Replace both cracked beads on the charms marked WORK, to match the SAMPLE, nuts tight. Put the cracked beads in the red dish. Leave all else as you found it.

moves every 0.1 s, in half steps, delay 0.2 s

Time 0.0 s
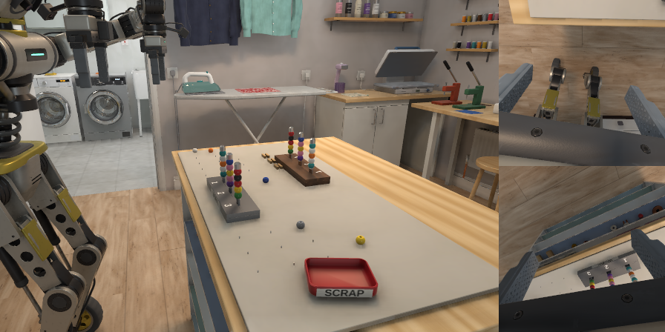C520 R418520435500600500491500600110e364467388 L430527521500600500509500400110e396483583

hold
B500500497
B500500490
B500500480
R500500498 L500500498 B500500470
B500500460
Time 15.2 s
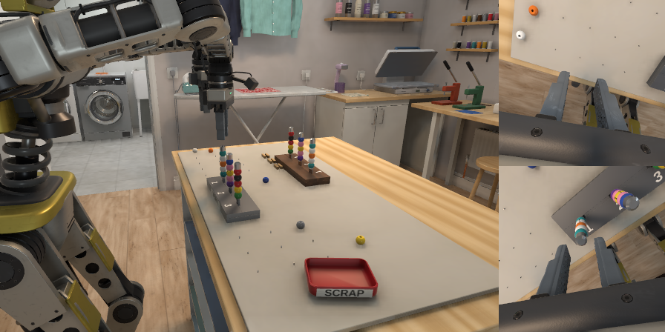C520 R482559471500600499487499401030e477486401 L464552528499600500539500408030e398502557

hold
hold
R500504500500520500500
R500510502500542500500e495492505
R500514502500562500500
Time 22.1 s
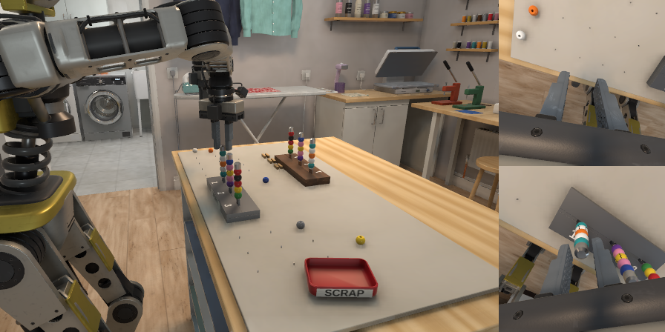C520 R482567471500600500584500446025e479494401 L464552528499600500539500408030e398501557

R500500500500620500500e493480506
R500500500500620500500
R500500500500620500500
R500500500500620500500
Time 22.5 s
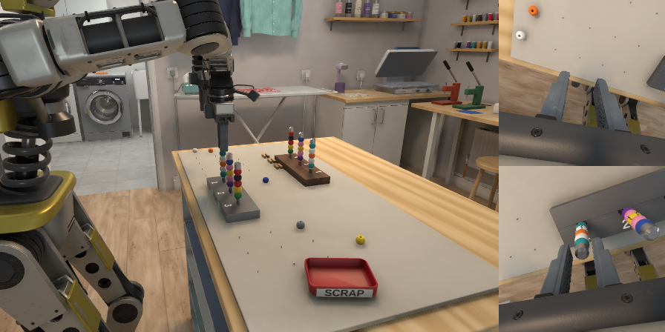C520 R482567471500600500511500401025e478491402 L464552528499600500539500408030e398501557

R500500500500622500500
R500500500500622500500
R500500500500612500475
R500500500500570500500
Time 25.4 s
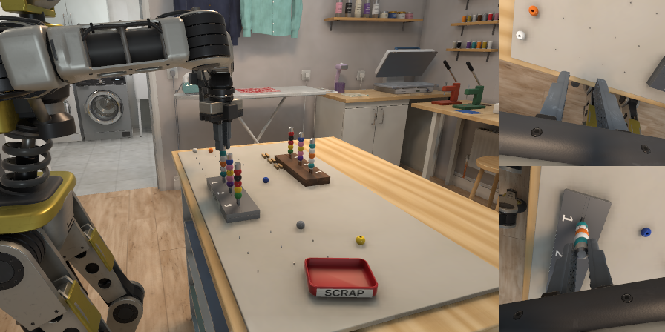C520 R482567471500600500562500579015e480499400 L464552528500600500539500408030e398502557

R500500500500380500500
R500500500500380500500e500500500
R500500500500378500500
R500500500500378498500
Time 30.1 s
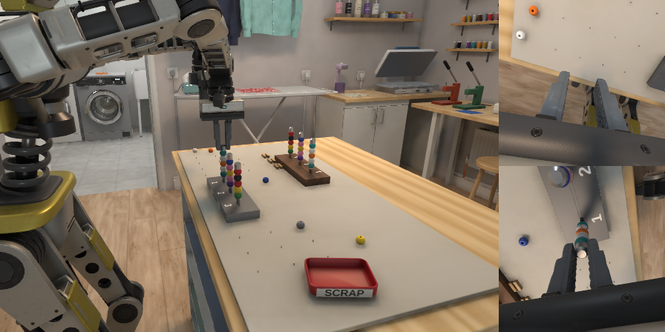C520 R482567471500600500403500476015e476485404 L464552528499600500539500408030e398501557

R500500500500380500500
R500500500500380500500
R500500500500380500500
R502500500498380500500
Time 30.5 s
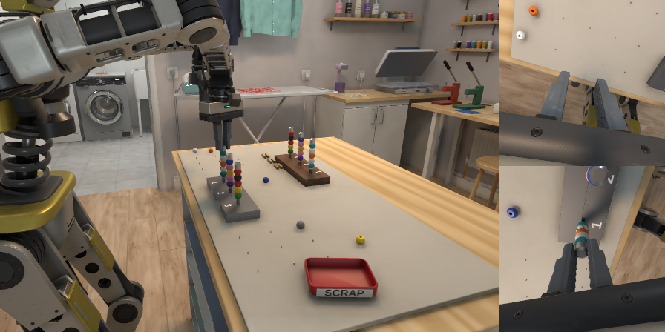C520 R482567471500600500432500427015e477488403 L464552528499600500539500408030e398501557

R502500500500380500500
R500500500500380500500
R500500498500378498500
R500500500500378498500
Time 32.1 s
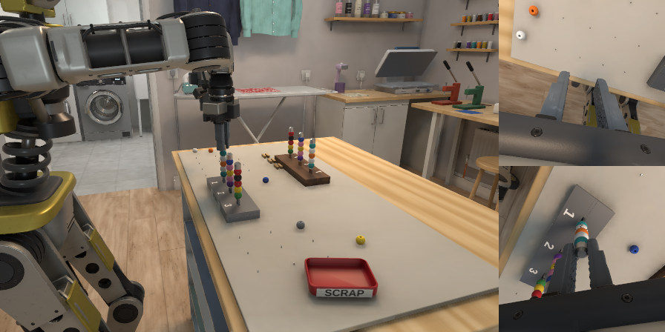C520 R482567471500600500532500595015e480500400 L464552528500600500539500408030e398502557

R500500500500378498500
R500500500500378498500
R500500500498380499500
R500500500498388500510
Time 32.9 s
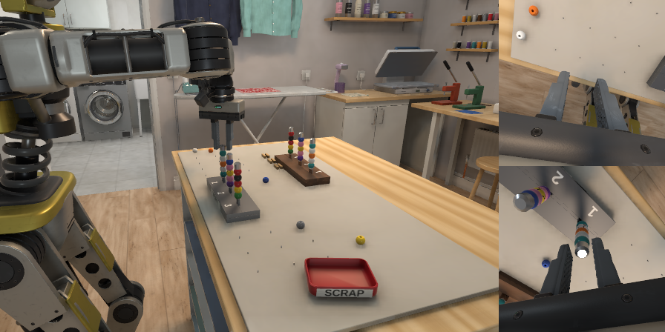C520 R482567471500600500403500526025e481503399 L464552528499600500539500408030e398502557

hold
hold
R500500500500550500500e499488502
R500500500500600500500
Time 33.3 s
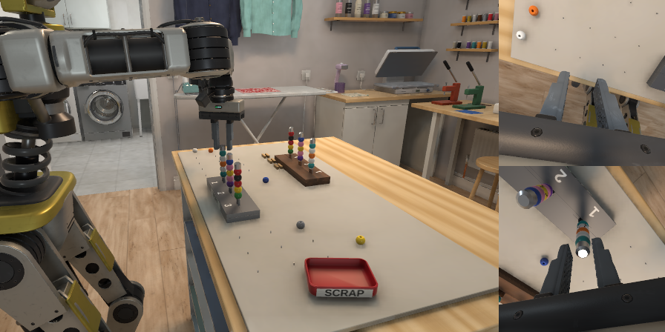C520 R482567471501600500403501524025e481503399 L464552528499600500539500408030e398502557

R498500500500620500500
R500500500500620500500
R500500500502620500500
R500500500502620500500
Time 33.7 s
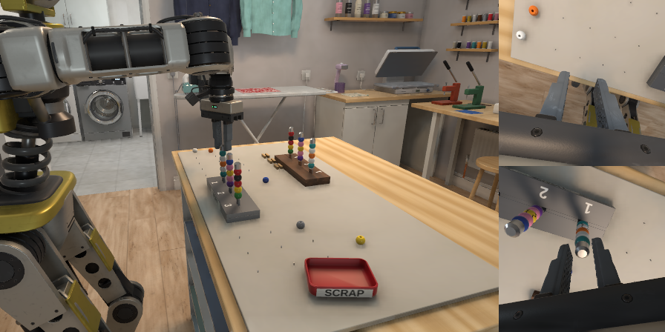C520 R482567471500600499432501573025e480501400 L464552528499600500539500408030e398501557

R500500500500620500500
R500500500500622500500
R500500500500622500500
R500500500502620500500
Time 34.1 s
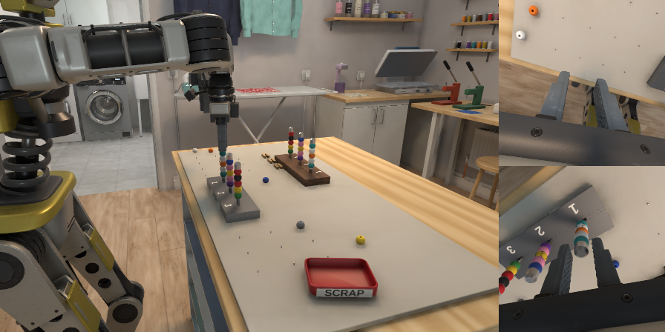C520 R482567471500600500513500599025e480500400 L464552528499600500539500408030e398501557

R500500500502620500500
R500500500500622500500e497484503
R500500500500622500500
R500500500500620500500
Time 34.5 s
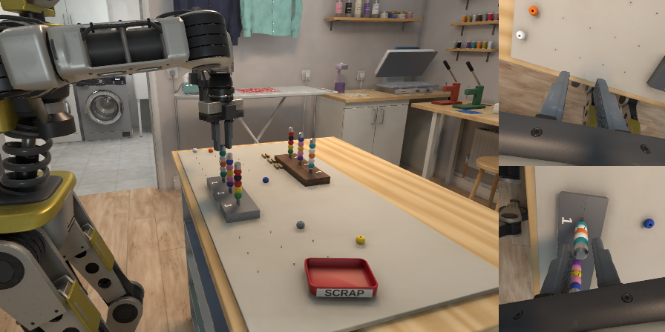C520 R482567471500600500585500552025e480499400 L464552528499600500539500408030e398501557

R500500500500620500500
R500500500500620500500
R500500500500620500500
R500500500500620498500
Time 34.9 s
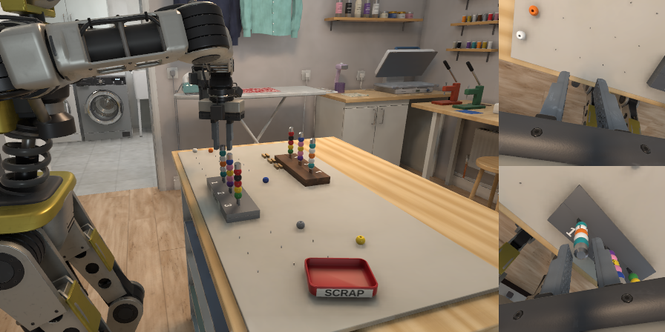C520 R482567471500600500594500466025e480496401 L464552528499600500539500408030e398502557

R500500500500622498500
R500500500502622500500
R500500500502620500500e495482505
R500498500500620500500
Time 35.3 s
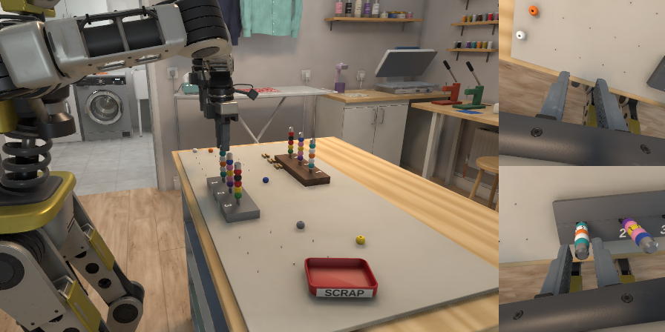C520 R482567471500600499533499405025e479493402 L464552528499600500539500408030e398502557

R500500500500620500500
R500500500500622500500
R500500500500622500500
R500500500500612500475
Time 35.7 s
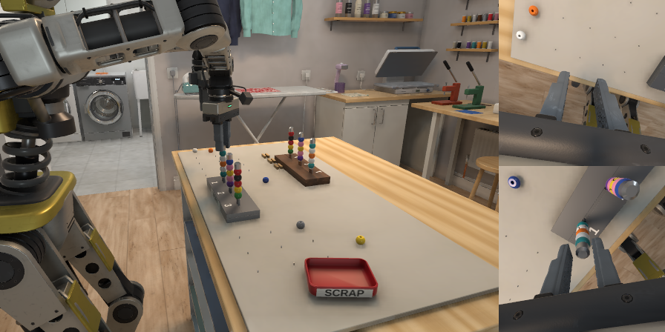C520 R482567471500600500447500415025e478489403 L464552528500600500539500408030e398502557

R500500500500570500500
R500500500500526500500
hold
hold
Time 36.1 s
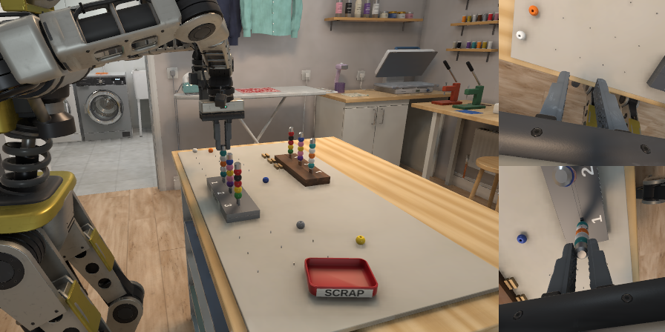C520 R482567471500600500404500474015e476486404 L464552528499600500539500408030e398502557

hold
R500500500500450500500
R500500500500402500500
R500500500500382500500
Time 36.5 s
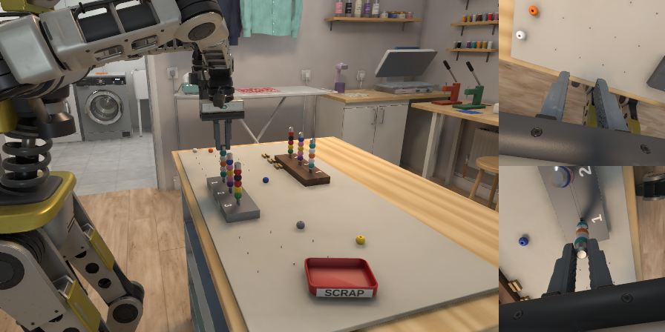C520 R482567471500600500404500472015e476486404 L464552528499600500539500408030e398502557

R500500500500380500500
R500500500498378500500
R502500500498380500500
R501500498500380500500
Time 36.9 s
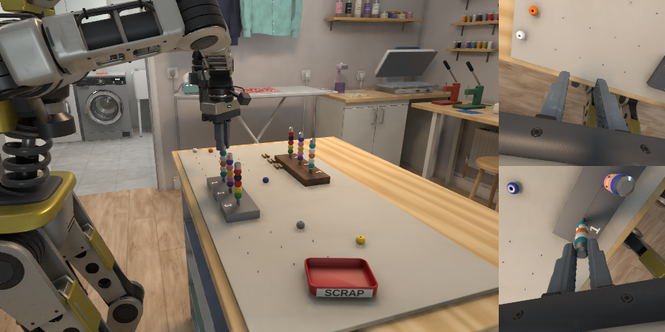C520 R482567471500600500460500409015e478490402 L464552528499600500539500408030e398502557

R501500498500380500500e503506495
R500500500500378498500
R500500500500378498500
R500500500498380500500
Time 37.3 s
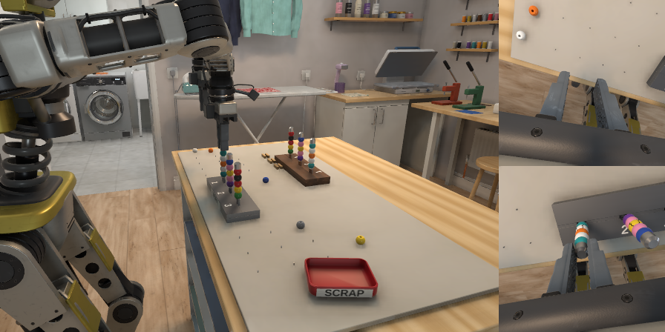C520 R482567471500600500545500411015e479493401 L464552528500600500539500408030e398501557

R502500500498380500500
R500500500500380498500
R500500498500380498500
R502500500500378500500
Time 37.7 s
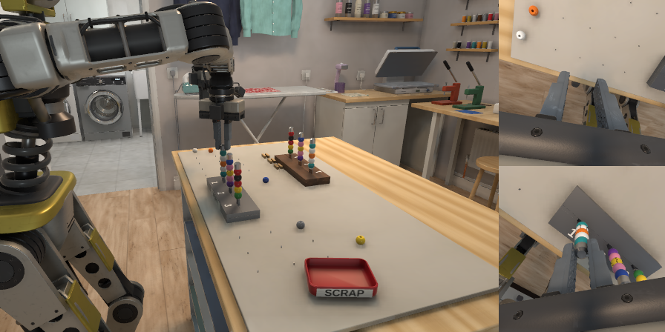C520 R482567471500600500598500479015e480496401 L464552528499600500539500408030e398501557

R502500500500378500500
R502500500500380500500
R500500500500380498500
R500500500500380498500
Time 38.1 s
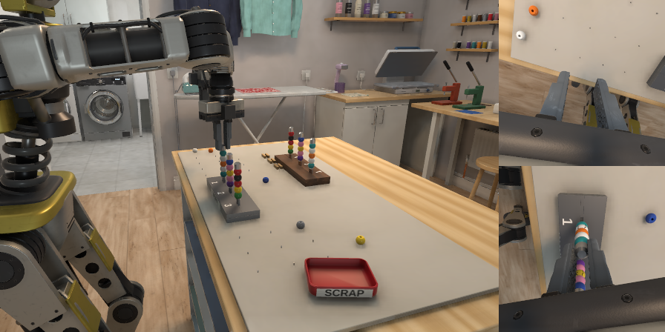C520 R482567471500600500577500563015e480499400 L464552528499600500539500408030e398501557

R500500500500378500500
R500500500500378500500
R500500500500380500500
R500500500500380500500
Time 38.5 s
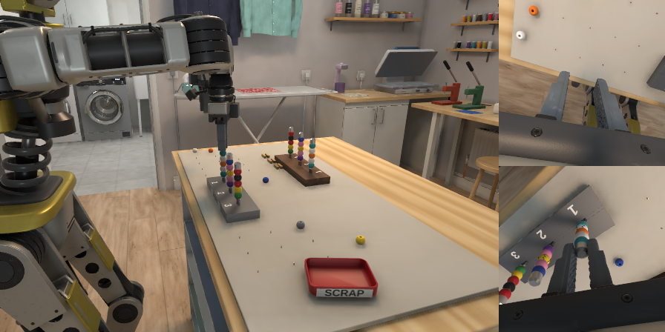C520 R482567471500600500499500600015e481501400 L464552528499600500539500408030e398501557

R500500500498378500500
R500500500500378498500e499496504
R500500500500388498510
R502500500500430500500
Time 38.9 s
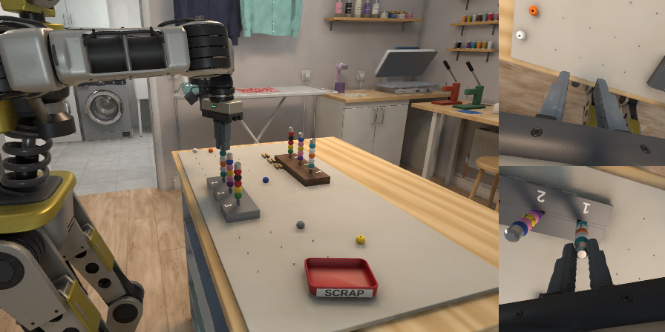C520 R482567471500600500422500562015e481502399 L464552528499600500539500408030e398501557

R502502500500474500500
hold
hold
hold
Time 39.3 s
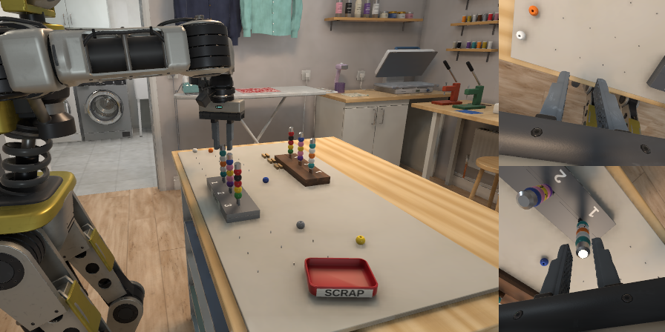C520 R482567471500600500403500524025e481502399 L464552528499600500539500408030e398502557

R500500500500548500500
R500498500500598500500
R500498502500620500500
R500500502500620500500
R500500500500620500500
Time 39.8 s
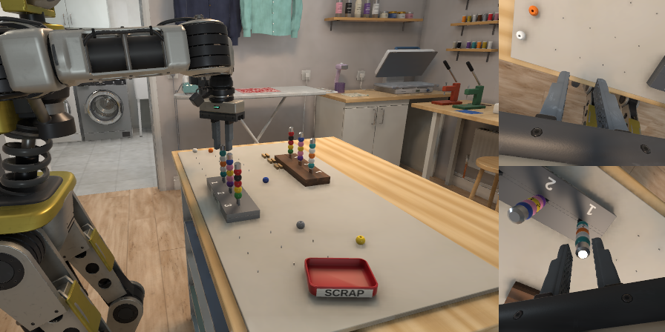C520 R482567471500600500417500556025e481502399 L464552528499600500539500408030e398502557

R500500500500622500500
R500500500500622500500
R500500500500620500500
R500500500500620500500
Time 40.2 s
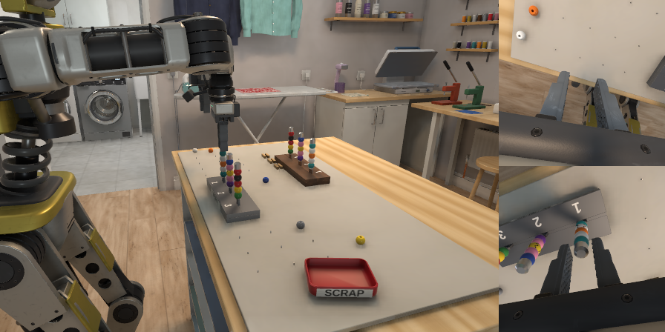C520 R482567471500600500491500600025e480501400 L464552528499600500539500408030e398502557

R500500500500622500500e498486500
R500500500500622500500
R500500500501620498500
R500500500500620498500
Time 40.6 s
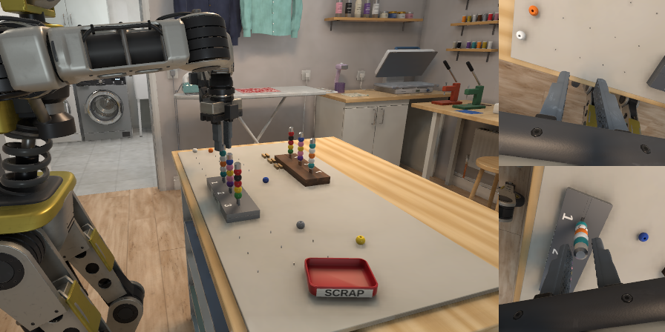C520 R482567471500600500572500569025e480499400 L464552528499600500539500408030e398502557

R500500500500620500500
R500500500502622500500
R500500500502622500500
R500498500500620500500e496484501
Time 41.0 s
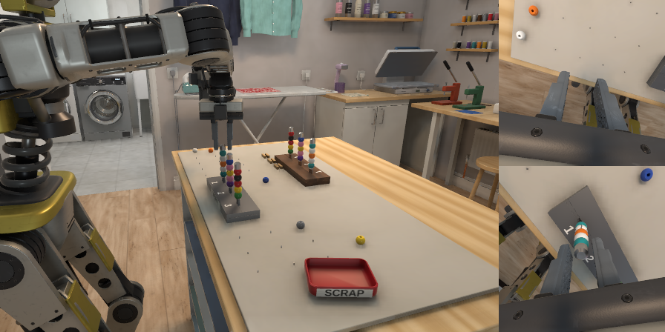C520 R482567471500600499599500488025e480497401 L464552528499600500539500408030e398501557

R500500500500620500500
R500500500500620500500
R500500500500620500500
R500500500500622500500
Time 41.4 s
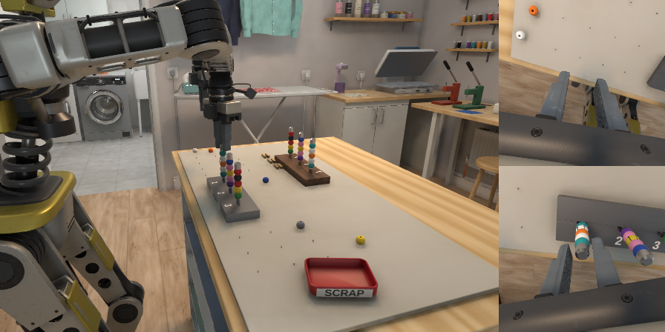C520 R482567471500600500553500415025e479494401 L464552528499600500539500408030e398502557

R500500500500622500500
R500500500500620500500e491476506
R500500500500620500500
R500498500500620500500
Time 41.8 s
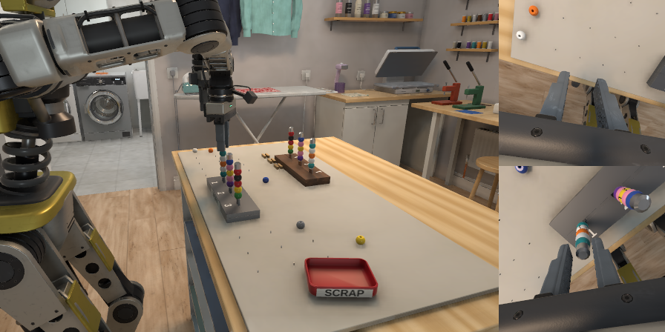C520 R482567471500600500467500406025e478491402 L464552528499600500539500408030e398502557

R500500500500612500475
R500500500500572500500
hold
R500500500500504500500
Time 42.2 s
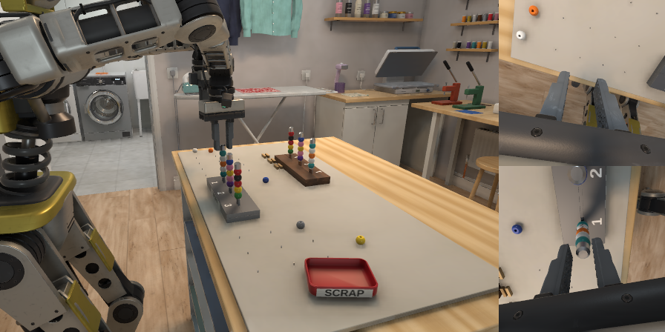C520 R482567471500600500407500464019e476487404 L464552528499600500539500408030e398502557

hold
hold
R500500500500450500500
R500500500500400500500
R500500498500380500500
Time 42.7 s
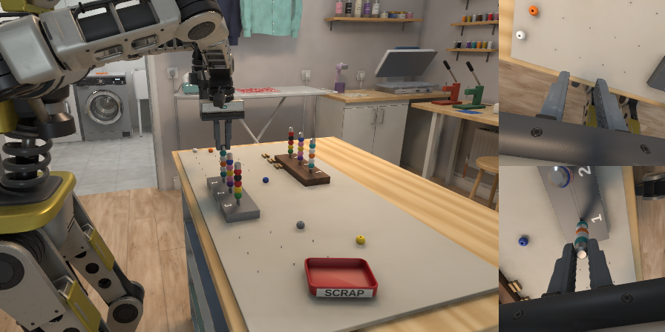C520 R482567471500600500403500476015e476486404 L464552528499600500539500408030e398502557

R500500500500380500500
R502500500500380500500
R502500500500380500500
R502500500500380498500
